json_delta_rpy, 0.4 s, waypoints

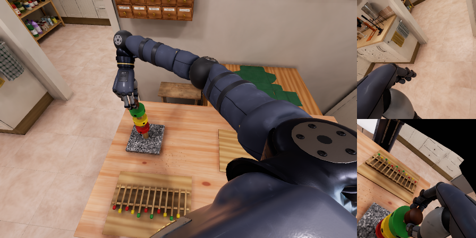R 567 -149 303, -2 -2 -100, -74 67 0, 24, tips 15 27 124, 24 66 126, 7 67 125, -10 43 56, -22 42 51. L 496 383 507, 0 0 -100, -100 0 0, 96, tips 15 12 123, 21 -106 124, 4 -106 125, -13 -107 122, -28 -104 102. Base. Head -35 53. Camera 110 -44 770, 49 -35 -80, -58 -81 0

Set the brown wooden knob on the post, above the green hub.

{"right": {"position": {"x": 0.5, "y": -1.0, "z": -4.6}, "rotation": {"roll": -0.2, "pitch": 0.1, "yaw": 0.0}, "grip": 0.10, "thumb": {"thumb_x": 1.9, "thumb_y": 15.9, "thumb_z": -4.7}, "index": {"index_x": -1.5, "index_y": -8.9, "index_z": -2.3}, "middle": {"middle_x": -0.1, "middle_y": -7.3, "middle_z": -2.4}, "ring": {"ring_x": -0.3, "ring_y": -0.5, "ring_z": -0.3}, "little": {"little_x": 0.4, "little_y": 0.0, "little_z": -0.1}}, "left": {"position": {"x": 0.2, "y": 0.5, "z": -0.3}}, "head": {"pan": 0.1, "tilt": 0.0}}
